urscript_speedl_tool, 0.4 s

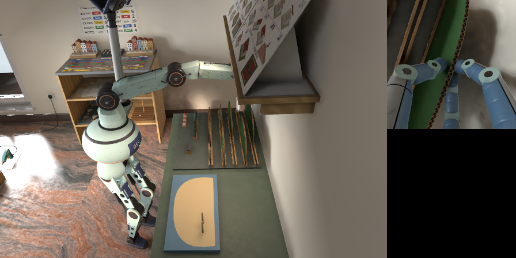R 281 897 1539, 25 90 36, 97 -22 -12, 7, tips 0 -15 147, 8 6 147, -8 6 147. Base. Camera 1909, -3 57 82, 100 6 0

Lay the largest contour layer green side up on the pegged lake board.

speedl(in_tool([0.004, 0.000, -0.008, 0.00, 0.00, 0.00]), a=5)
rq_move(201)
set_thumb([0.000, 0.068, -0.043])
set_index([-0.075, -0.045, -0.072])
set_middle([0.072, -0.042, -0.071])
set_base([0.000, 0.000, 0.000])
